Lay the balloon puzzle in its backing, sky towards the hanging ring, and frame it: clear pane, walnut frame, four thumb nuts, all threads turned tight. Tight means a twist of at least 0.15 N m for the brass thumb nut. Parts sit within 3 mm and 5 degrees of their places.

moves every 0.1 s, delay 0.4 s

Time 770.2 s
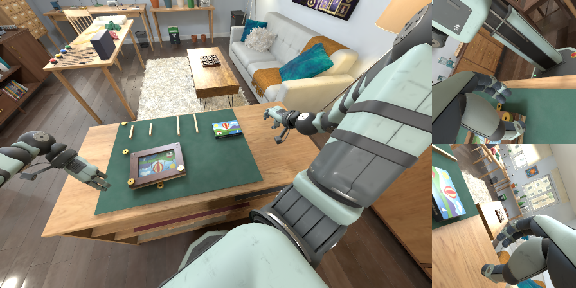C552 R559608366506591540454467582039t513513605i520565605m505565606r492534555e568511300 L400620300515599501409514539039t512487605i520435605m505435605r492466555e399550251 E466552

L485495491502470497500
L485495490503469497500
L486494490503469498500
L486495490503469498500
L487495491504470498500e497497459
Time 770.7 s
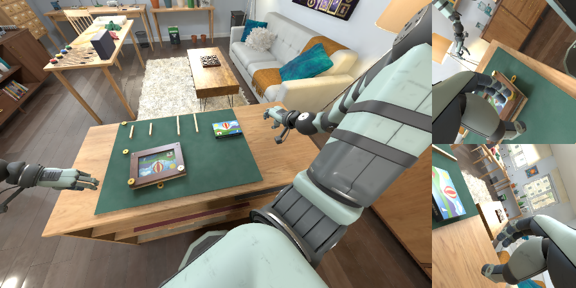C552 R559608367506591540454467582039t513513605i520565605m505565606r492534555e568511300 L392617296518598513403520483039t512487605i520435605m505435605r492466555e389546231 E466552

L487495491504470499500e498499458
L486495491504470500500
L486494492504469500500
L487495492503469500500
L487495492503469501500
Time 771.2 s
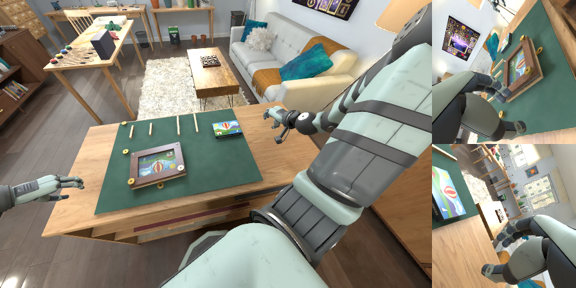C552 R559608367506591540454467582039t513513605i520565605m505565606r492534555e568511300 L383614292510596528429526434039t512487605i520435605m505435605r492466555e386542209 E466552

L487495493504470501500
L487494493504469502500
L487494492503469502500
L486494493503470503500
L487494494503471503500
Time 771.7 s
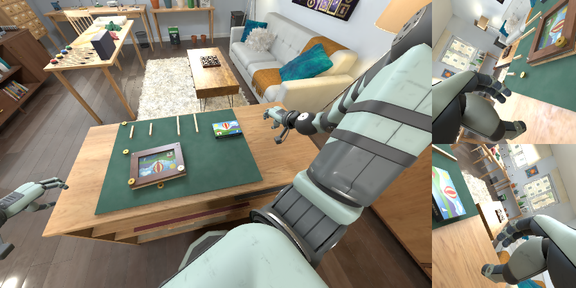C552 R559609367506591540454467582039t513513605i520565605m505565606r492534555e568511300 L375612288491594534477531408040t512487605i520435605m505435605r492466555e388542190 E466552

L492496496502482503500
hold
L500499498500499500500
L500499498e500501499
Le499503500
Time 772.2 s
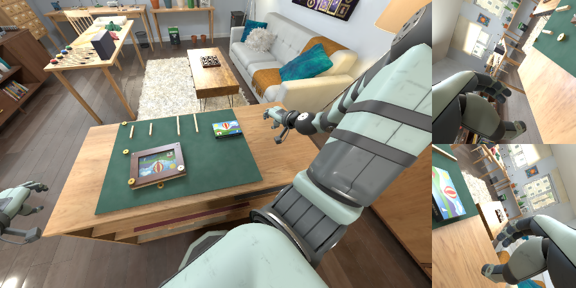C552 R559608367506591540454467582039t513513605i520565605m505565606r492534555e568511301 L367609284470591529526537411040t512487605i520435605m505435605r492466555e390540185 E466552

hold
hold
hold
hold
L501500500
